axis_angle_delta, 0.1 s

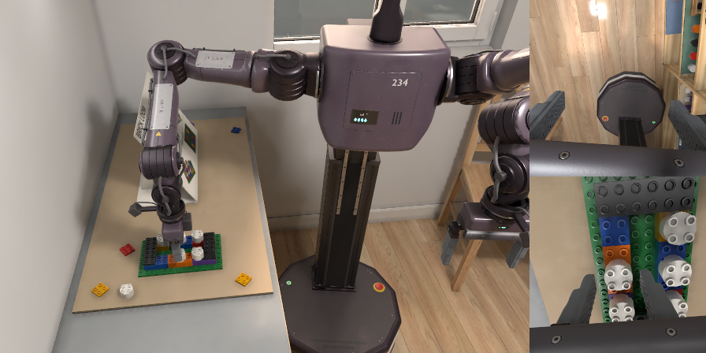R 304 -497 871, 0 0 -100, -98 -19 0, 46. L 509 142 1114, 0 0 -100, 0 -100 0, 110. Base. Camera 1065 -226 1730, -78 -4 -62, -6 100 0

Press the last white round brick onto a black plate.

right position: 2.0 -2.1 1.2; rotation: 0.22 0.11 0.97 0.6
left position: -0.1 0.0 0.0; rotation: -0.05 -1.00 -0.02 0.1
base: 0.0 0.0 0.0
